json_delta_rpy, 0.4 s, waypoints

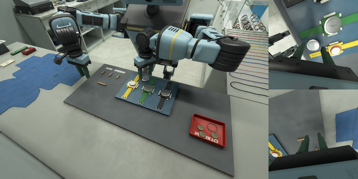R 532 -226 88, 0 1 -100, 0 -100 -1, 29. L 371 57 54, 0 0 -100, 86 -52 1, 55. Base. Camera 869 262 493, -61 -35 -71, -45 89 -5

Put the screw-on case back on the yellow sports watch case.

{"right": {"position": {"x": 0.1, "y": 0.1, "z": -0.1}}, "left": {"position": {"x": 0.1, "y": 0.0, "z": -15.9}, "rotation": {"roll": 0.0, "pitch": 0.1, "yaw": 0.0}}, "base": {"forward": -0.2, "left": -0.2, "turn_left": 0.0}}
